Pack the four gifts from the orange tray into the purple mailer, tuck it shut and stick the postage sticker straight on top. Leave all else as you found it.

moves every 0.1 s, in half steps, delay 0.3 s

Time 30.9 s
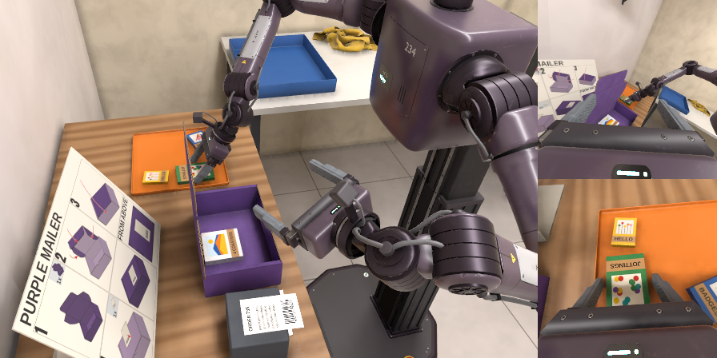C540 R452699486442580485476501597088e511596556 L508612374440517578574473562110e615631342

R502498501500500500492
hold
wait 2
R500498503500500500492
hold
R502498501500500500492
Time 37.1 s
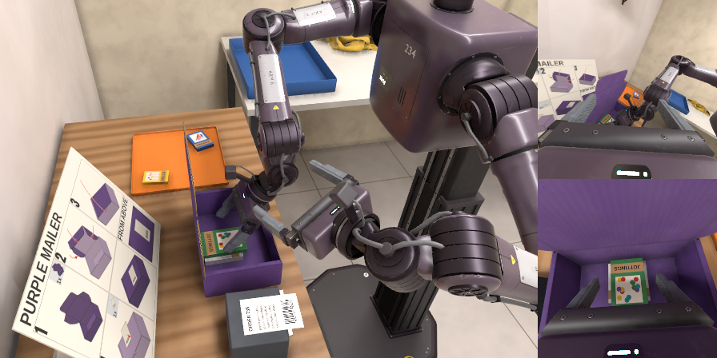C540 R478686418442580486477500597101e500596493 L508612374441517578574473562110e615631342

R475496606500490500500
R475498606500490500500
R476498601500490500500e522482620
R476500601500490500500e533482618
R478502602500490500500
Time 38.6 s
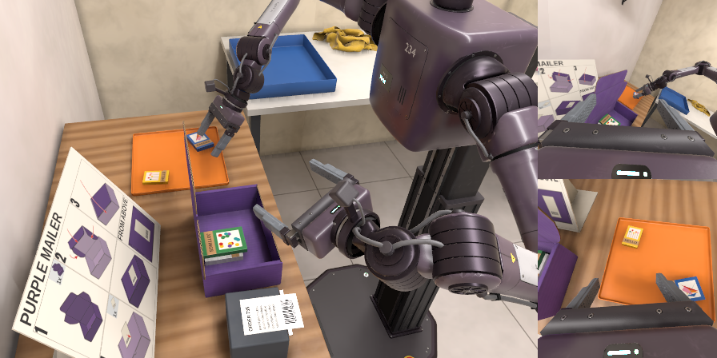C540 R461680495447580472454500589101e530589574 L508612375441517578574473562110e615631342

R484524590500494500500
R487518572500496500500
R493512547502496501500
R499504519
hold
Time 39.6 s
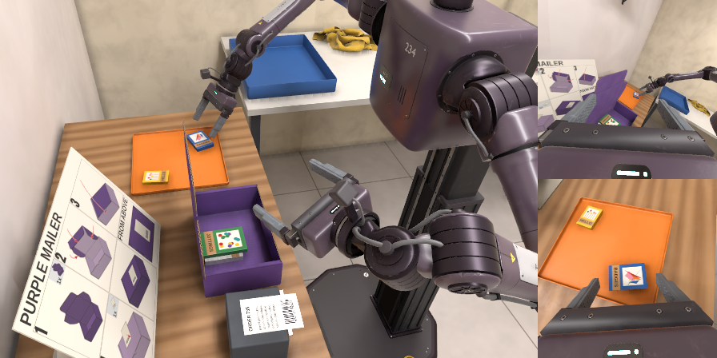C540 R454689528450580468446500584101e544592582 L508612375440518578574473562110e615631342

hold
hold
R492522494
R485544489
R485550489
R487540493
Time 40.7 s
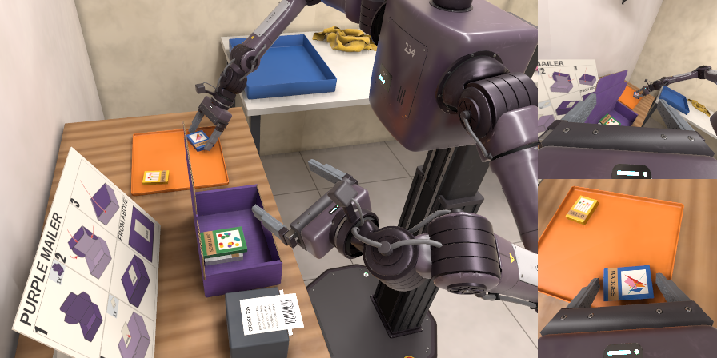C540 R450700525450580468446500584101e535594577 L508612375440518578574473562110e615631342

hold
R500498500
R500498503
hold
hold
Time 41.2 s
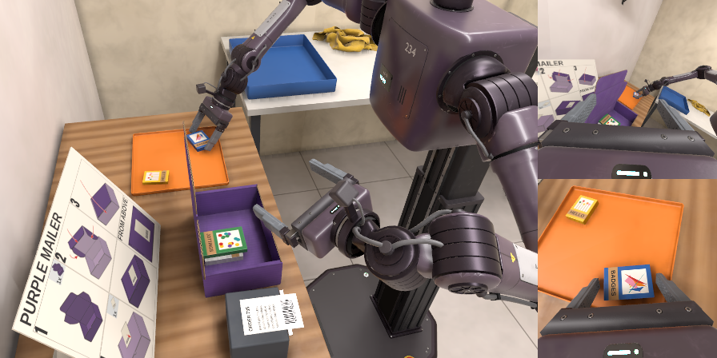C540 R451700525450580468446500584101e535594577 L508612375441518578574473562110e615631342

hold
R503500500500502500492
hold
R501498498
hold
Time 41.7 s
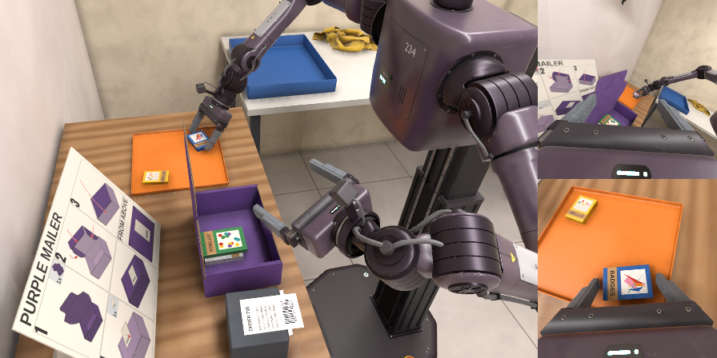C540 R451700525450580468446500584101e535594577 L508612375440518578574473562110e615631342

R502498501500498500492
R502498501
R502498501500500500492
hold
R503492500499500502492
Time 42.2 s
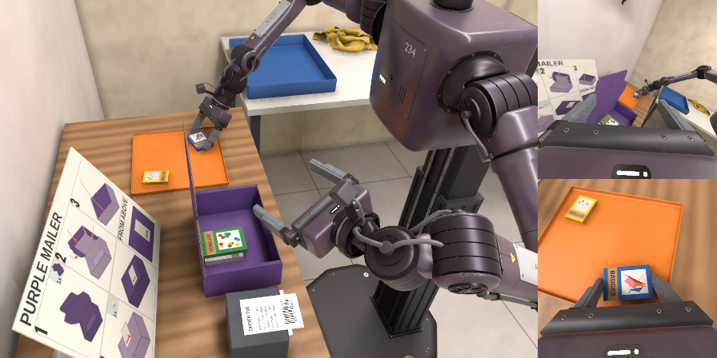C540 R451700525450581468446500584085e535594577 L508612375440518578574473562110e615631342

R504464498
R504434491500502500500
R512428459500504500500
R521442426500506500500
R526458406500506500500
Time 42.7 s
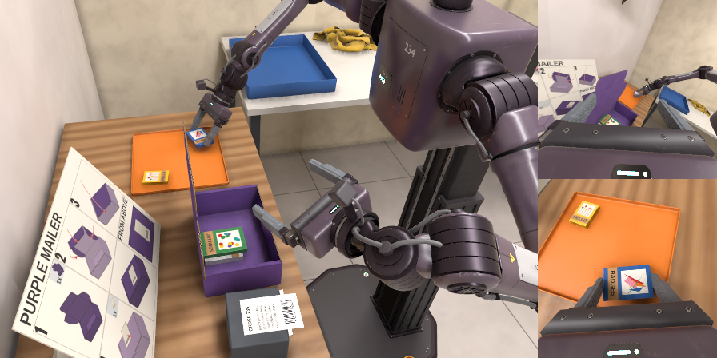C540 R451695525449580468447500585084e537594578 L508612375441518578574473562110e615631342

R527466398500506500500
R529472398500508500500
R531472399500508500500e441492462
R531474399500508500500
R529476398500508500500
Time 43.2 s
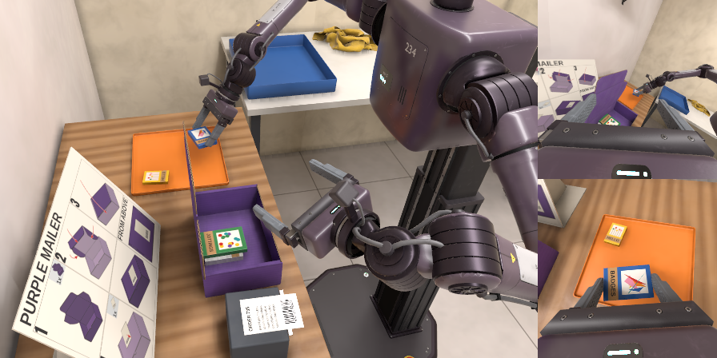C540 R456682503448580471452500588084e536592578 L508612375440518578574473562110e615631342

R531480396501508498500
R528484397500510500500
R526488396500510500500e420496395
R526492396500510500500
R525494394500512500500
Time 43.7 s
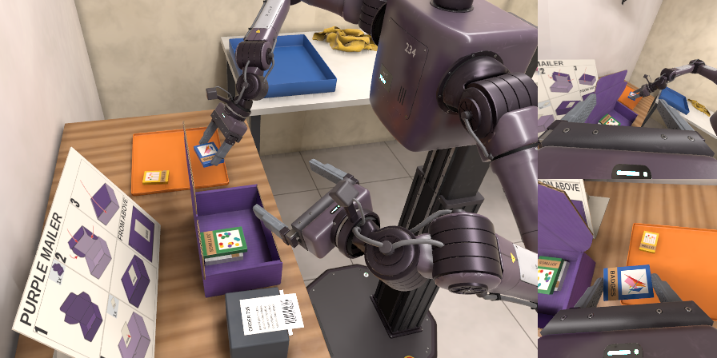C540 R464676474446580476459500591084e518591564 L508612375440518578574473562110e615631342

R526498396498512499500
R526496396500510500500
R525498397500510500500
R526498396500512500500e488512366
R525500400500512500500
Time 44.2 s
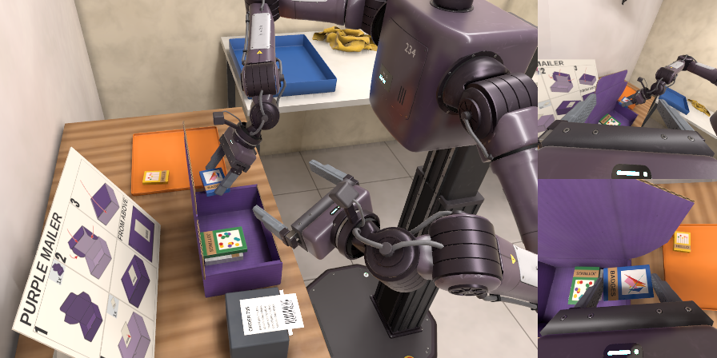C540 R471675445444581481468500595084e500593532 L508612374440517578574473562110e615631342

R517510421499508502500
R512520449499504502500
R506516477
hold
hold
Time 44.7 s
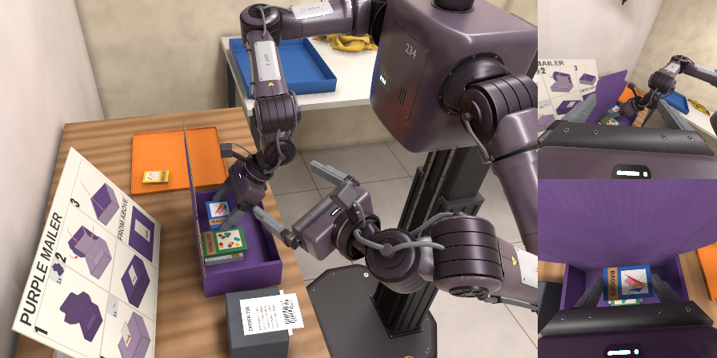C540 R476676419442580487477500597084e498597499 L508612374440517578574473562110e615631342

hold
hold
hold
R499522502
R499546502
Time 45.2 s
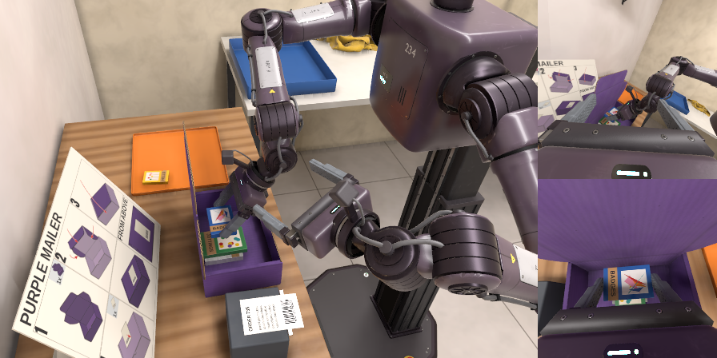C540 R476678417442580487477500597084e499598495 L508612375440517578574473562110e615631342

R500554503
R500548503
R500538503
R503526502
R503512502
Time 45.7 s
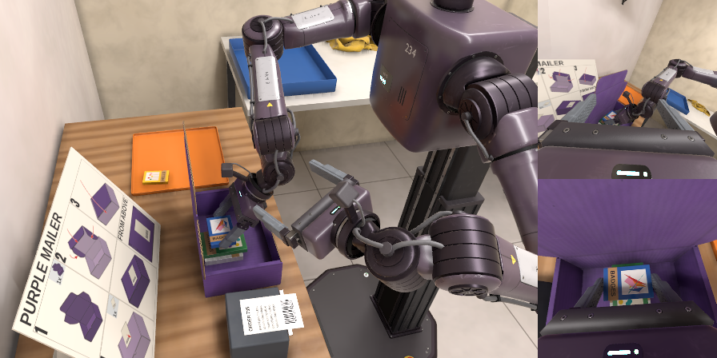C540 R476687417442580487478500597084e500602495 L508612374440517578574473562110e615631342

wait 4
R502498504
hold
hold
hold
R503498502500502500514
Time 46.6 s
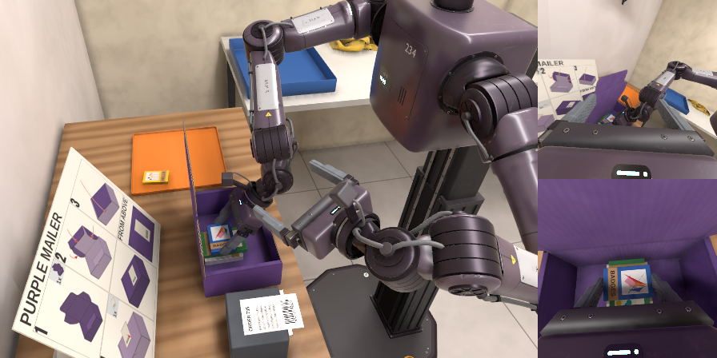C540 R476692417442580487477500597084e501605494 L508612374440517578574473562110e615631342

hold
hold
hold
hold
hold
R502480504
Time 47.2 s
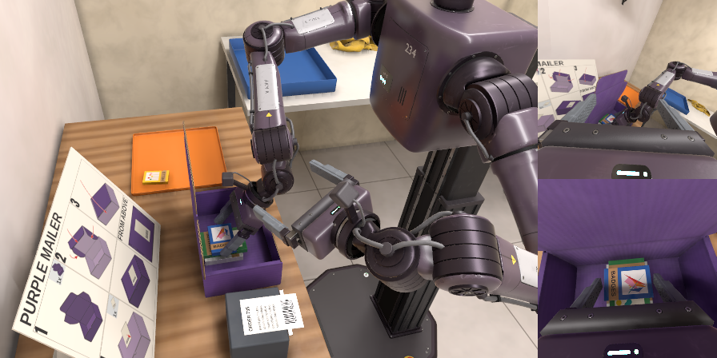C540 R476692417442580487478500598098e501605494 L508612374440517578574473562110e615631342

R506450505
R507426515
R504418532e486452527
R497434559499502502500e483438544
R487466587e490450569
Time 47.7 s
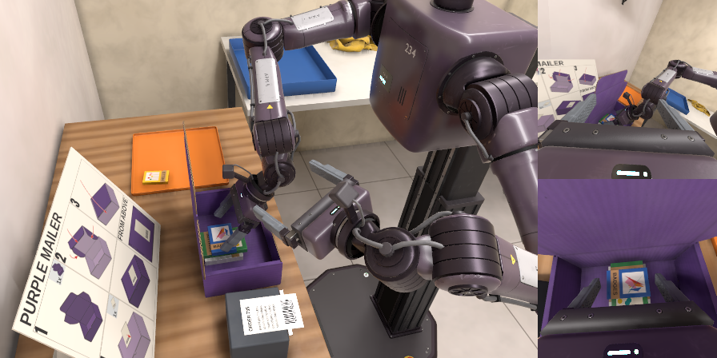C540 R477685418442580487478500598098e500603495 L508612374441517578574473562110e615631342

R478490602502504501500
R475498606500504500500
R477500604499504502500
R478500605500504503500
R479500604500504503500
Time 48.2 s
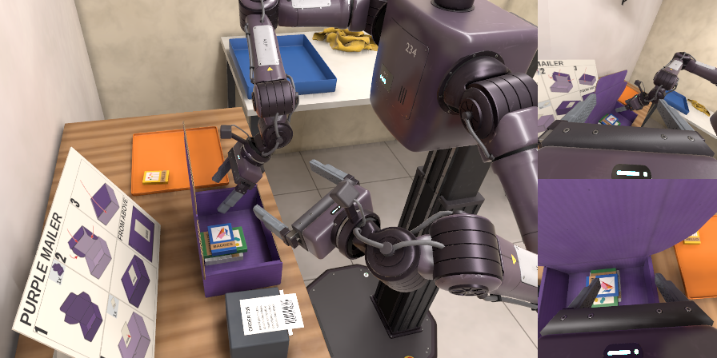C540 R473674438441580488480500598098e497592511 L508612374441517578574473562110e615631342

R479498604500504503500
R477498604499504502500
R472502603499504502500
R460508592499504502500
R442518577499504502500
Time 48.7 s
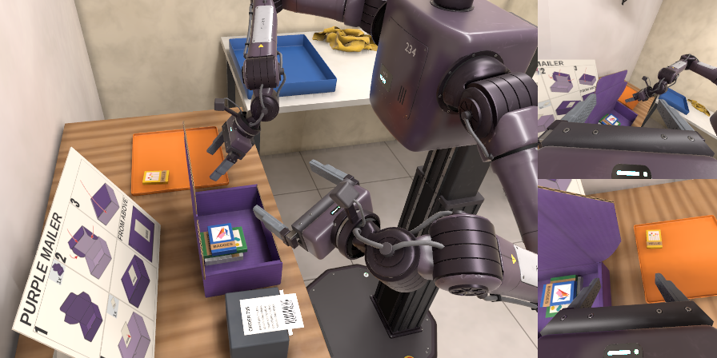C540 R467674466439578490484500599098e502589540 L508612374440517578574473562110e615631342

R425526552500506503500
R414534520502506501500
R410540492500504500500
R410540474499504502500
R422534471499504502500e461518435
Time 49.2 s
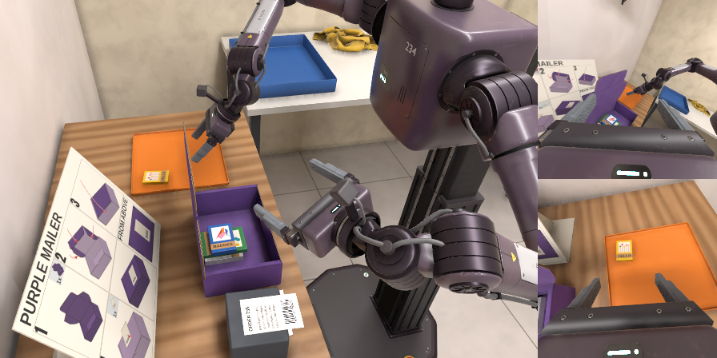C540 R451679486437577493488500599098e513590559 L508612375440518578574473562110e615631342

R442524475500504500500
R465514484
R487506493
hold
hold
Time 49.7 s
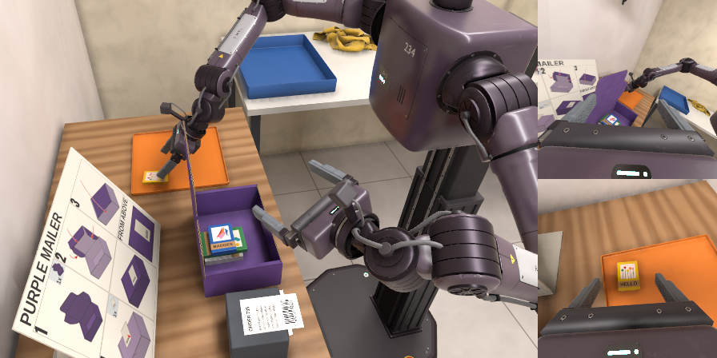C540 R430689480437578495492500600098e505595544 L508612374440517578574473562110e615631342

hold
R498506503500500500492
R495514504
R492522504
R492524504
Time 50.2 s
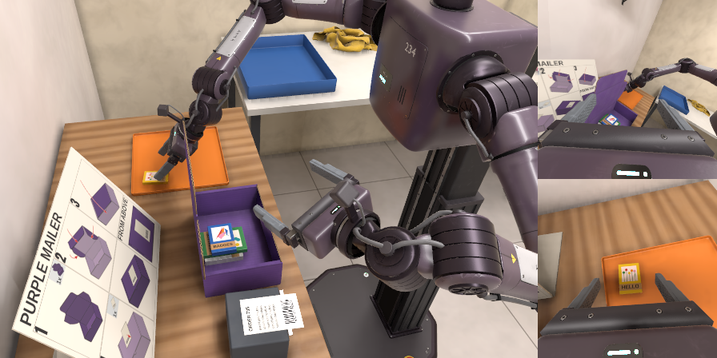C540 R429689480437577495492500600098e504596542 L508612375440517578574473562110e615631342

R492524504
R493520503499498502492
R495518504
R496516502500500500492
R497512500
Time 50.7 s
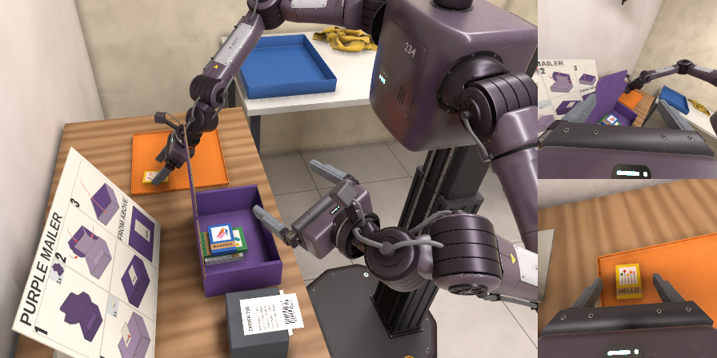C540 R426695480437577495492500600084e503599540 L508612374440517578574473562110e615631342

R498510499500500500492
R499506502
hold
hold
R502498504499500502492
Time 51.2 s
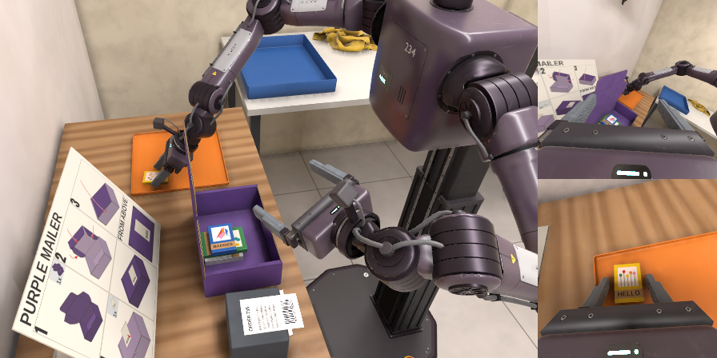C540 R425700480437577495491500600066e503601538 L508612374440517578574473562110e615631342

hold
R502498501500500500492
hold
R502498501500500500492
hold
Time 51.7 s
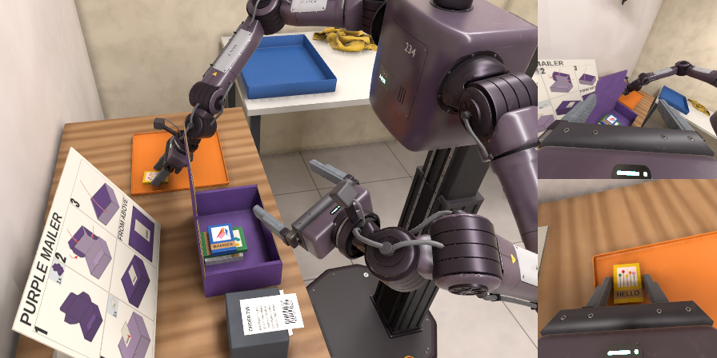C540 R425700480437577495491500600052e503601538 L508612374440517578574473562110e615631342

R503492502
R503462502
R510432503
R541426508498498499500
R575438512e520462551
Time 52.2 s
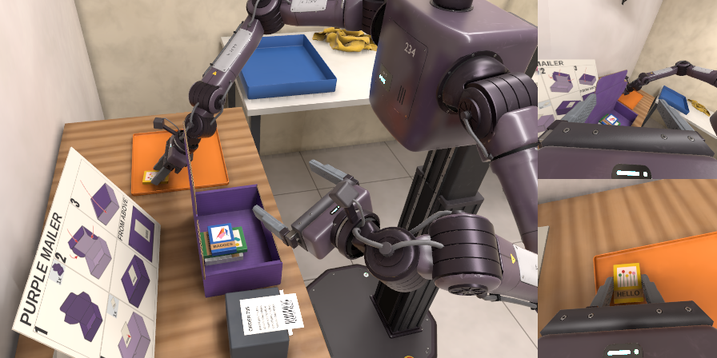C540 R425698480437577495491500600049e503601538 L508612374440517578574473562110e615631342

R594450514500496500500
R603460511
R604466499500496500500
R600470481500494500500
R587474452500494500500e485492477
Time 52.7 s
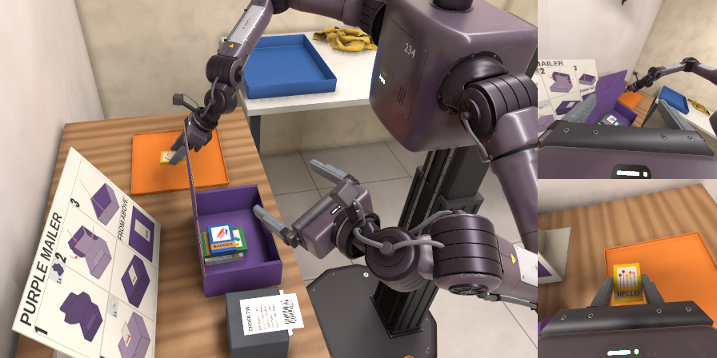C540 R442681482437577493489500599049e508592550 L508612374441517578574473562110e615631342

R572482424501496498500e460498436 Le497496498
R552490404503496500500e449510404
R537496394500496500500e449510389
R530500391500496500500
R529498392500496500500
